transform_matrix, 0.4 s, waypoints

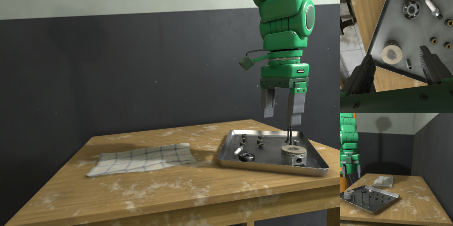R 729 436 877, -2 6 -100, -9 99 6, 74. Camera 415 1 985, 10 98 -16, 99 -12 -8
matrix: -0.995 -0.094 -0.020 0.729 -0.095 0.994 0.060 0.436 0.014 0.061 -0.998 0.877; gripper: 0.074

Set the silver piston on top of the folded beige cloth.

matrix: -0.997 -0.071 -0.003 0.761 -0.071 0.997 0.005 0.424 0.002 0.005 -1.000 0.849
